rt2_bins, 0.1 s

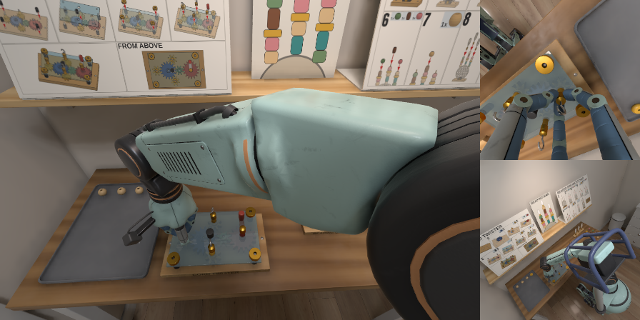R 360 329 67, 1 0 -100, 92 40 1, 7, tips 0 -11 146, 11 7 146, -10 4 145. Base. Head -3 42. Camera 105 206 518, 74 -4 -67, -5 -100 0

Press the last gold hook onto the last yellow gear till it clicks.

0 128 128 129 128 128 128 244 128 127 128 129 129 128 127 128 128 128 128 128 128 128
